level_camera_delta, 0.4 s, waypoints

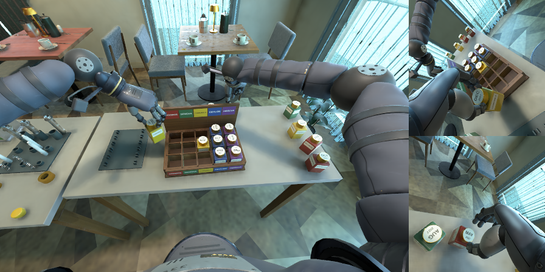R 117 439 577, 0 100 0, 37 0 93, 42, tips 15 18 125, 24 75 126, 7 75 126, -10 40 66, -21 39 60. L -180 372 364, 1 99 13, -100 0 6, 29, tips 16 -25 124, 24 -70 125, 6 -70 125, -10 -42 56, -22 -42 51. Base. Head -5 51. Camera 556, 0 78 63, 100 0 0

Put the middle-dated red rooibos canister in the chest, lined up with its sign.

R500500500500500500501t500500500i500500500r500500500l500500500 L655497542501550499485t501488497i499505499m500506498r500500500l500500500 B500500500 E501499
